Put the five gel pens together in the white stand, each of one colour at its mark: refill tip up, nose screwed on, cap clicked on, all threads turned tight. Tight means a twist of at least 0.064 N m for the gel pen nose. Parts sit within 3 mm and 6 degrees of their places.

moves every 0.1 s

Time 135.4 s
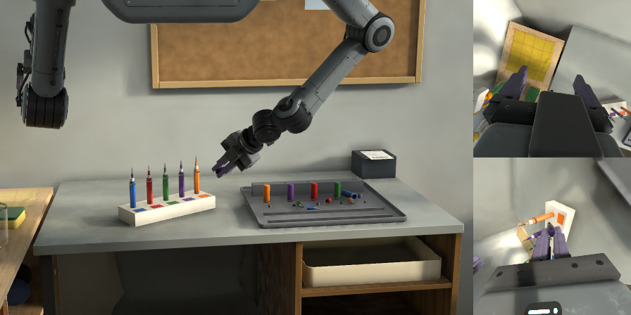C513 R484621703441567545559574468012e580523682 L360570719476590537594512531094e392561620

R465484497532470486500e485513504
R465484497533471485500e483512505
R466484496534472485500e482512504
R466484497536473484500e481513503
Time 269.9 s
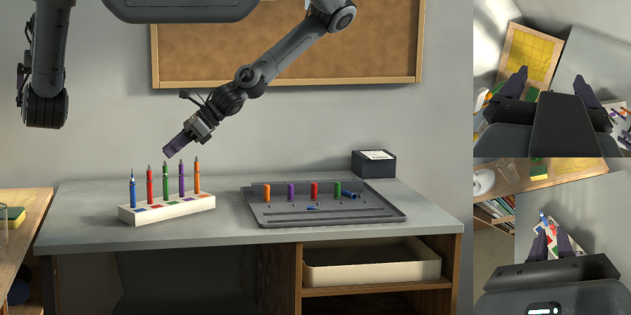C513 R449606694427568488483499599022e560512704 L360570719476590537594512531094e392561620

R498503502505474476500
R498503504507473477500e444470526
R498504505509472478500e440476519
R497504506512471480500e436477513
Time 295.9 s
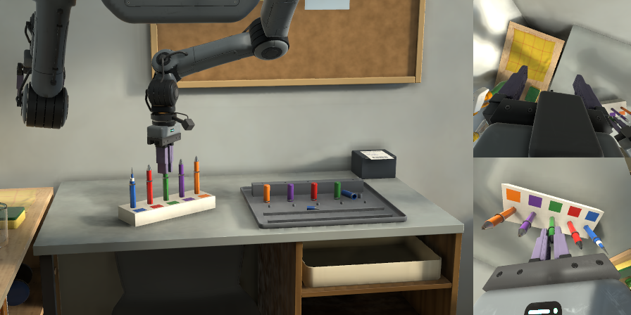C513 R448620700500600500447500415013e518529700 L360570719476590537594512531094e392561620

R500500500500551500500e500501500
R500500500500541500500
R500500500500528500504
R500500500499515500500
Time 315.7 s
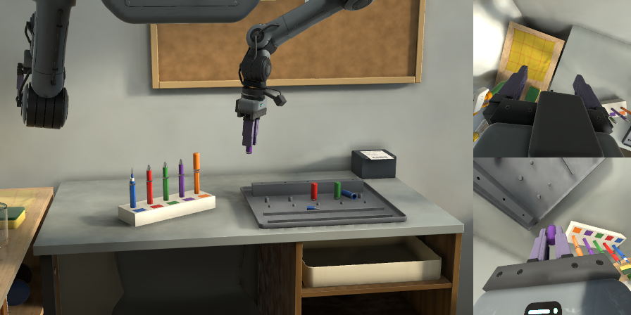C513 R503604718491600504461500408017e574498702 L360570719476590537594512531094e392561620

R443487489501484503500
R443491488501484503500
R446494488501484503500
R450497489501484503500e461504514
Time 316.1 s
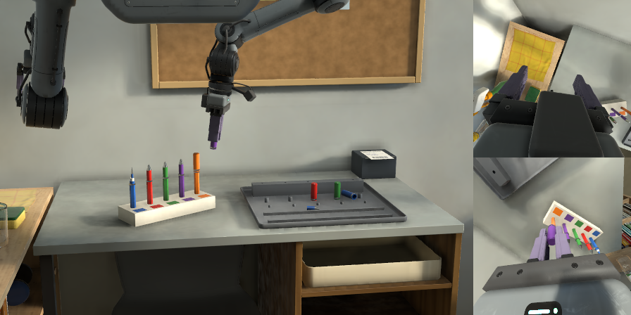C513 R481600714486599503482500402017e557500710 L360570719476590537594513531094e392561620

R456501491500484503500e464503511
R462503492500484503500e469503508
R469504493500486503500
R476505495500488503500
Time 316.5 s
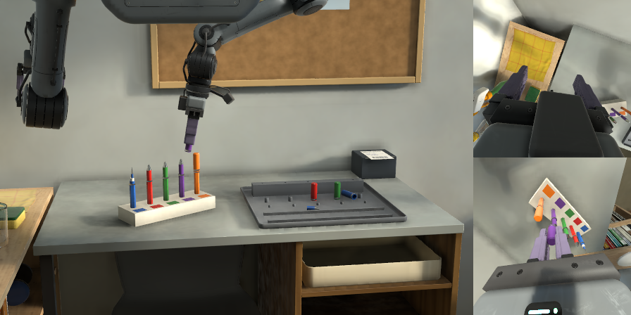C513 R463602710482598499507500400017e543501714 L360570719476590537594512531094e392561620

R485507497500491502500
R492507498500494501500
R496504499500497501500
R499501500
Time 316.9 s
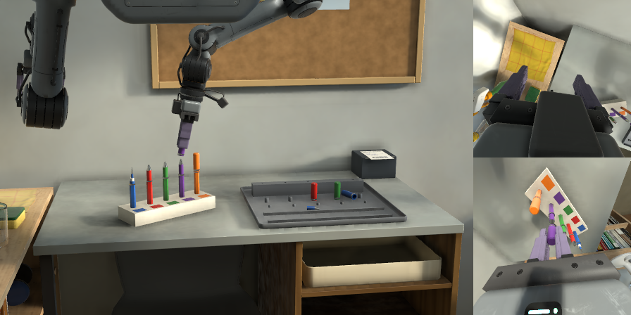C513 R459604709480598497515500401017e540503714 L360570719476590537594512531094e392561620

hold
hold
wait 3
R501504500
R502507500
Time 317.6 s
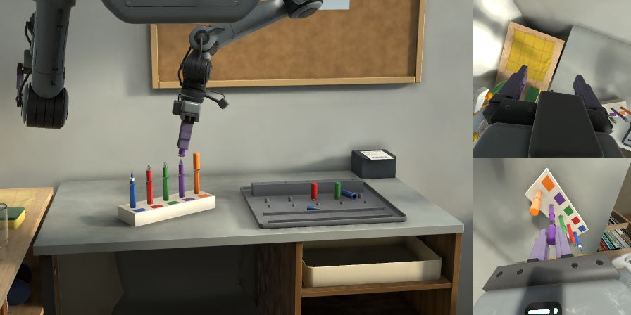C513 R459605709480598497515500401017e540504714 L360570719476590537594512531094e392561620

R502509499
R501510499
R500510500
R500507500
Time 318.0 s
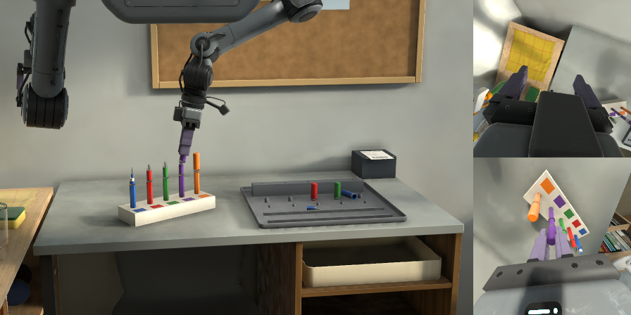C513 R460609709480598497515500401017e540506713 L360570719476590537594512531094e392561620

R500504500
R499502500
R497501500
R494500499
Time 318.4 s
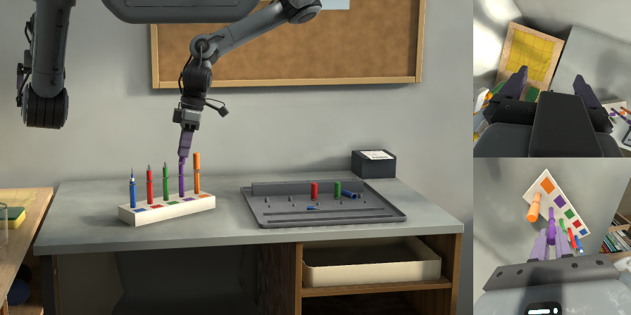C513 R459610709480598497515500401017e539507713 L360570719476590537594512531094e392561620

R495500499
R497501500
hold
R500502500
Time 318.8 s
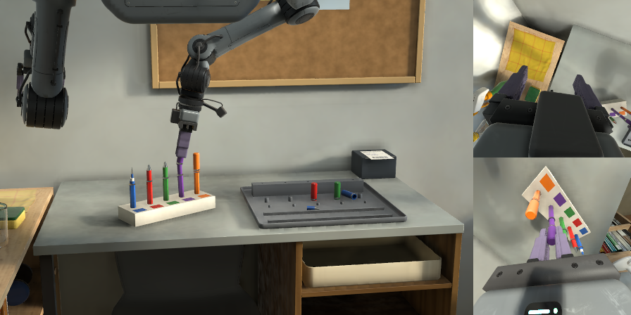C513 R458610708480598497515500401017e538507713 L360570719476590537594512531094e392561620

R501502500
R502502500
R502502500
R501501500
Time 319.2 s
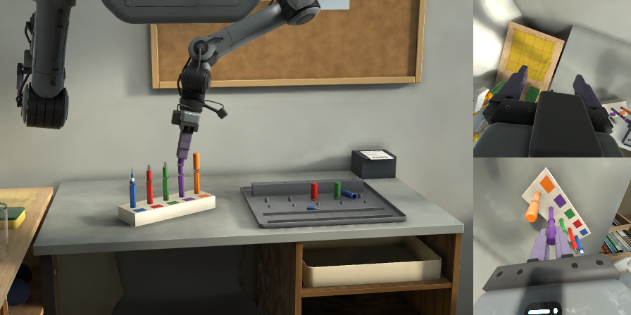C513 R459611708480598497515500401017e538508712 L360570719476590537594512531094e392561620

hold
hold
R500500500500500497500
R500501500501500493500
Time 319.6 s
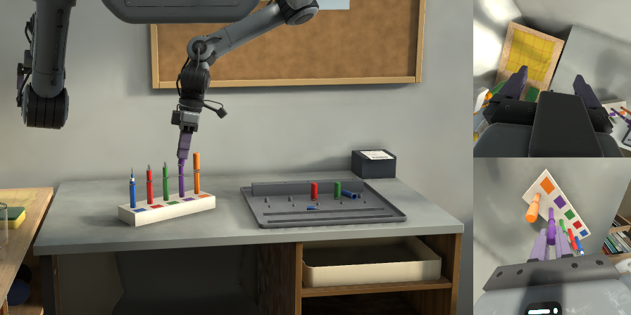C513 R459611708482598497515500401017e537508713 L360570719476590537594512531094e392561620

R499501500502500491500
R499502500501500490500
R499504500501500491500
R498505500501500493500
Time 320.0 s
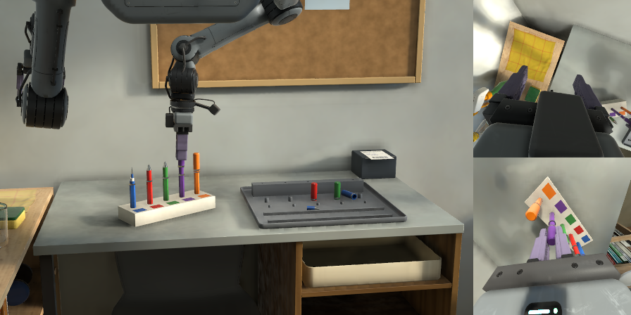C513 R458612709495600499515500401017e526508713 L360570719476590537594512531094e392561620

R499506499501500495500
R500507499
R500508500
R500508500
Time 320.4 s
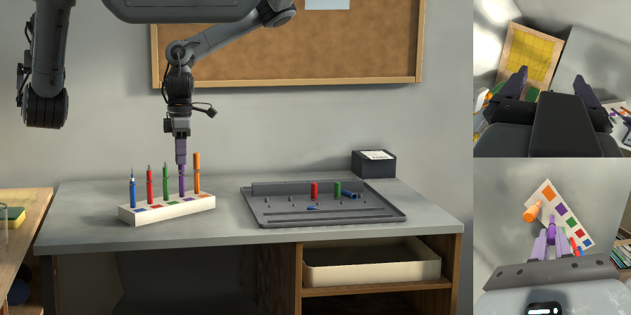C513 R458616708500600500515500401017e522509712 L360570719476590537594512531094e392561620

R500507500
R500506500e497500500
R500506500
R501508500
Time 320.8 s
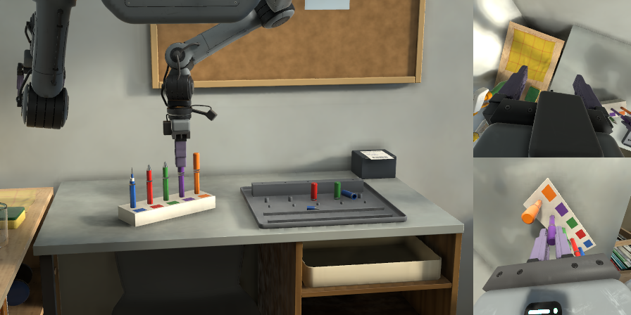C513 R458617709500600500515500401017e521509712 L360570719476590537594512531094e392561620

hold
R501507499
R501504499
R501500499
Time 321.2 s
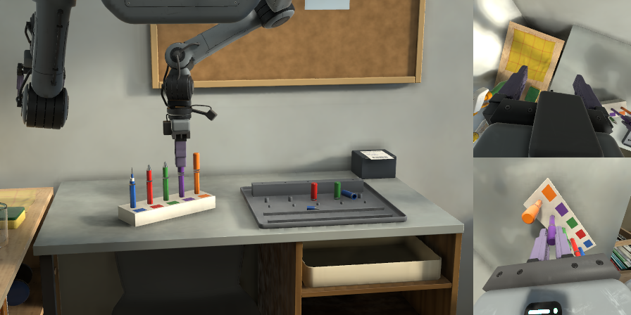C513 R458617708500600500515500401017e521509712 L360570719476590537594512531094e392561620

R501496499
R500494500
hold
hold
